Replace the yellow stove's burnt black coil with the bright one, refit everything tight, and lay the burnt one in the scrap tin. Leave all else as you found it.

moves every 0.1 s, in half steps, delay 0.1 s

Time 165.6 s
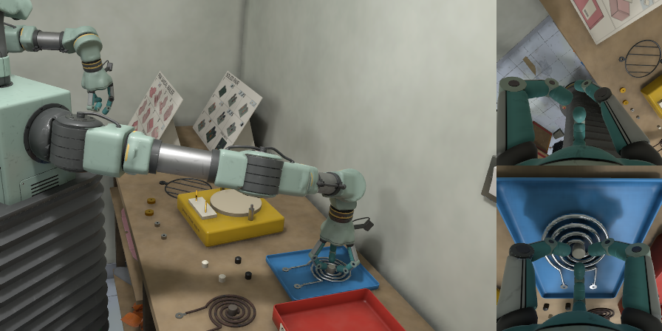C524 R569684518500600500484500401030t500477632i520512632m480512633e513604480 L391628639513597522595482523010t500499647i516491608m483491608e313575620

hold
hold
R497496498t500505500i496498500m504497500
hold
Rt500505500i496498500m504497500
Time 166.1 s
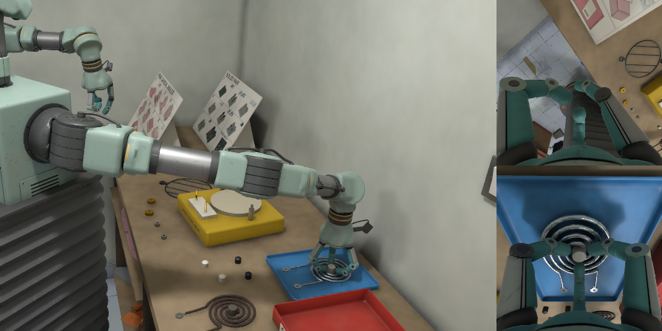C524 R569686518500600500483500401026t500479632i519511632m482511633e513604480 L391628639513597522595482523010t500499647i516491608m483491608e313575620

Rt500504500i496497500m505497500
Ri496497500m505498500
Rt500503500i496497500m505498500
Rt500501499i497498498m503498498
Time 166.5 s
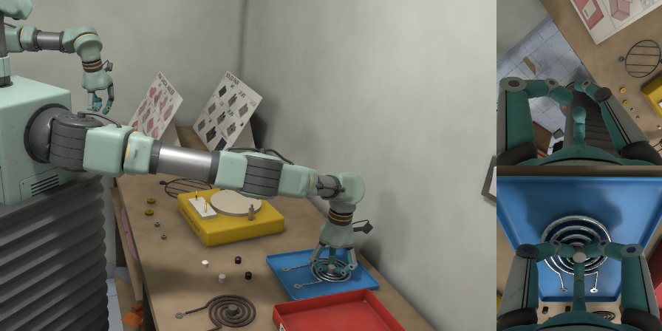C524 R569686518500600500483500401017t500484633i515508633m486508634e513604480 L391628639513597522595482523010t500499647i516491608m483491608e313575620

Rt500506495i490495492m510494492
Rt500511492i484491487m515491487
Rt500512492i484491487m517491486
R496486500m516491487
R496470500
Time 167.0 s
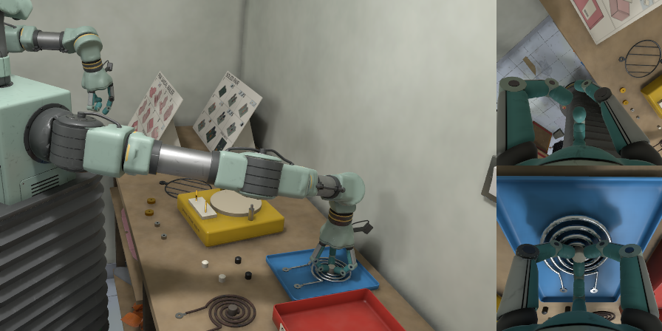C524 R569686518500600500483500401015t500484632i514508632m487507632e513604480 L391628639513597522595482523010t500499647i516491608m483491608e313575620

R491446504
R482426510
R465416528500498500500
R444418546500496500500
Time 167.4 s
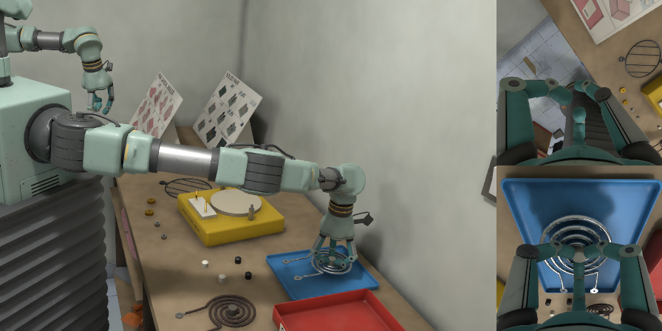C524 R568676519500600500484500401015t500484632i514508632m487507632e514598476 L391628639513597522595482523010t500499647i516491608m483491608e313575620

R426432565
R416448573500496500500
R413460578499496502500
R410466579501494503500
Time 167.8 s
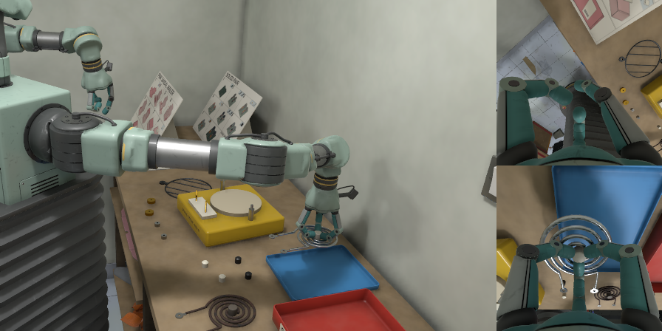C524 R555665531501600500486500401015t500484632i514508632m487507632e514593475 L391628639513597522595482523010t500499647i516491608m483491608e313575620

R409468580502494501500
R410470579
R409468580500496500500
R410468579500496500500
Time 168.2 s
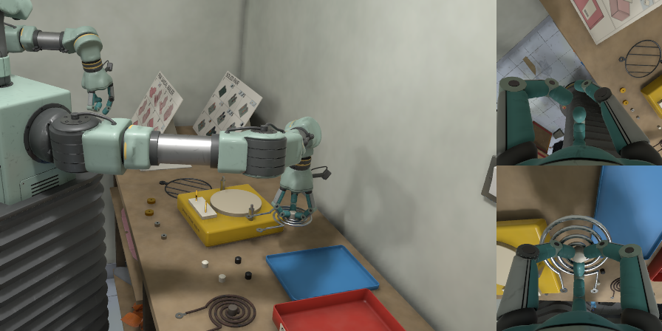C524 R539660546500600500489500401015t500484632i514508632m487507632e514590481 L391628639513597522595482523010t500499647i516491608m483491608e313575620

R410468579500494500500
R408468578499494502500
R410468579501494503500
R410468579
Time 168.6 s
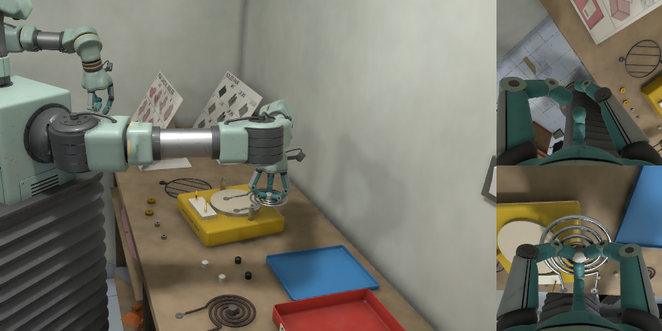C524 R525656559500600500492500400015t500484632i514508632m487507632e513588489 L391628639513597522595482523010t500499647i516491608m483491608e313575620

R414478576502496501500
R417496571
R434518556500498500500
R460540532
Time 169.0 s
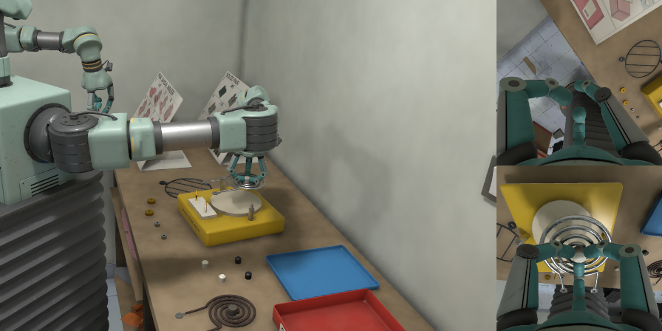C524 R507653575500600500495500400015t500484632i514508632m487507632e509587506 L391628639513597522595482523010t500499647i516491608m483491608e313575620

R484540511
R497526501
hold
hold
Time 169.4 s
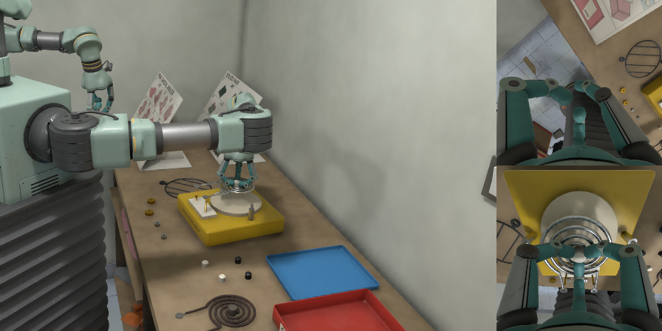C524 R504659578499600500495500400015t500484632i514508632m487507632e508591508 L391629639513597522595482523010t500499647i516491608m483491608e313575620

hold
hold
hold
R499496497
R500496496
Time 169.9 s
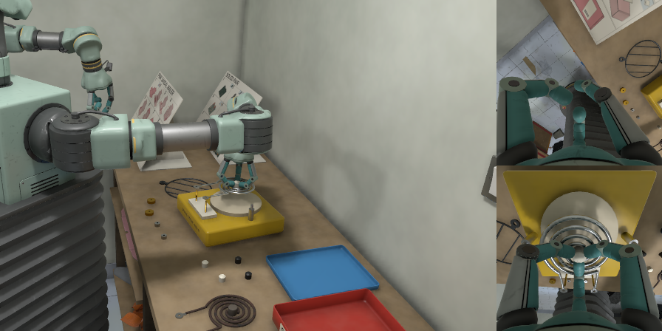C524 R504659578499600500495500400015t500484632i514508632m487507632e508591508 L391629639513597522595482523010t500499647i516491608m483491608e313575620

hold
hold
hold
R498504499501498498500
R497510501
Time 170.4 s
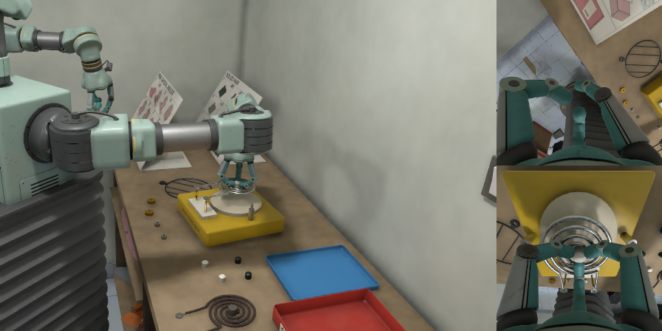C524 R504659578500600500495500400015t500484632i514508632m487507632e509591507 L391629639513597522595482523010t500499647i516491608m483491608e313575620

R498514499
R498510499
R498508499
R498508499
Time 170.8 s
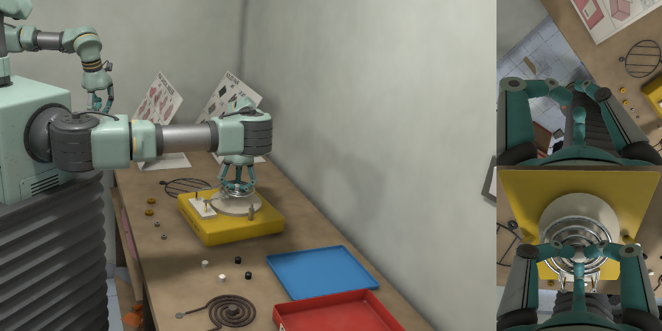C524 R504662578500600500496500400015t500484632i514508632m487507632e509592508 L391629639513597522595482523010t500499647i516491608m483491608e313575620

hold
hold
hold
R497508498
R497518498
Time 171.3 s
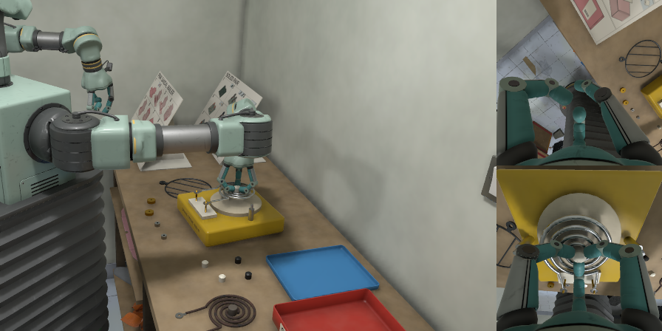C524 R504663578500600500496500400015t500484632i514508632m487507632e508593508 L391629639513597522595482523010t500499647i516491608m483491608e313575620

R497526498
R499526497
R499524497
R499518497
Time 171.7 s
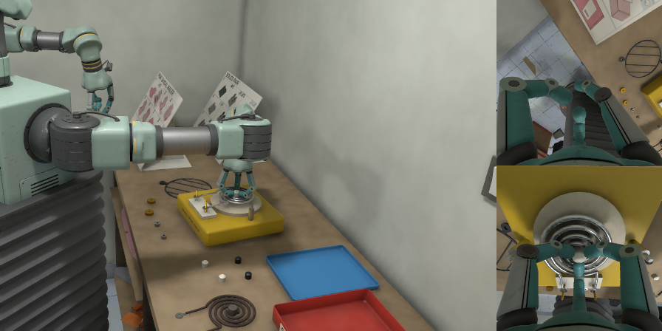C524 R504668578500600500496500400015t500484632i514508632m487507632e508596508 L391629639513597522595482523010t500499647i516491608m483491608e313575620

hold
R498500499
R498498499
hold
hold
